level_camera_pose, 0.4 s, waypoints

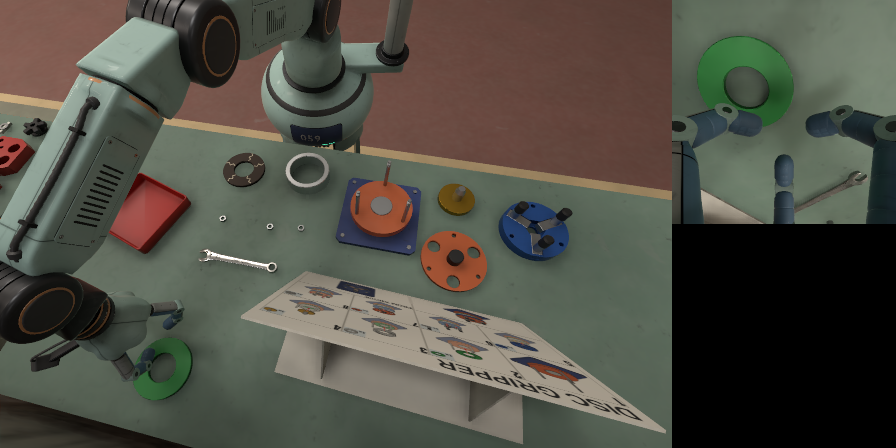R -325 562 89, 1 100 0, -9 0 100, 41, tips 0 -29 133, 25 15 132, -24 14 132. Base. Camera 614, -2 88 48, 100 2 0
R419641272501600500491500600041t500500500i500500500m500500500 B500500500

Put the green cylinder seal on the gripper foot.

R418654271500600509491491599042
